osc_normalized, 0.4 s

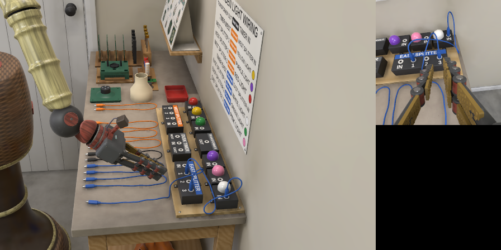R 508 -603 127, 80 -17 -58, -24 -97 -6, 19. Base. Camera 233 -1509 831, 32 80 -51, 94 -34 5

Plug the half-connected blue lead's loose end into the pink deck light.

[-0.425, 0.110, -0.015, 0.311, 0.534, -0.024, 0.72, 0.000, 0.000, 0.000]
